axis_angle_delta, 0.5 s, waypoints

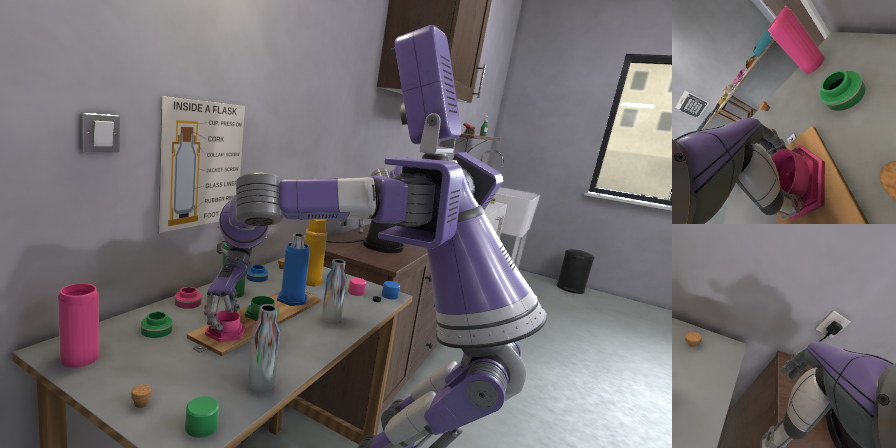R 468 -351 173, 1 -1 -100, 93 -36 1, 85, tips 14 -3 124, 24 96 126, 7 97 125, -10 40 66. L 438 321 47, -25 -3 -97, 15 -99 -1, 58, tips 15 -11 124, 24 -84 125, 6 -84 125, -10 -43 56. Base. Camera -246 1052 571, 47 -85 -24, -85 -51 13

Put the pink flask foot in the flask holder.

right position: 0.0 0.0 0.0; thumb: 0.0 0.0 0.0; index: 0.0 -0.1 0.0; middle: 0.0 0.0 0.0; ring: 0.0 0.0 0.0
left position: 0.0 0.1 -0.7; rotation: 0.54 -0.84 -0.12 0.1; gripper: 5.6; thumb: 0.0 0.1 0.0; index: 0.0 0.0 0.0; middle: 0.0 0.0 0.0; ring: 0.0 0.0 0.0
